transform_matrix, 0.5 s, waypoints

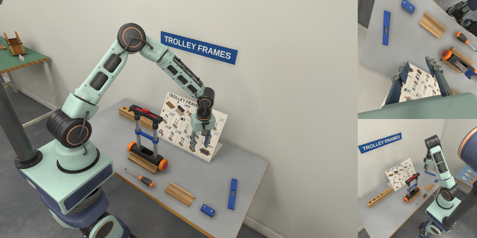R 466 -286 250, 10 3 -99, -74 67 -6, 54. Base. Camera -261 -598 974, 69 41 -60, 55 -83 6
matrix: -0.659 -0.745 0.104 0.466 -0.746 0.665 0.032 -0.286 -0.093 -0.057 -0.994 0.250; gripper: 0.054
base: 0.000 0.000 0.000

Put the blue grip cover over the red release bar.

matrix: -0.893 -0.412 0.182 0.490 -0.411 0.911 0.048 -0.440 -0.186 -0.032 -0.982 0.127
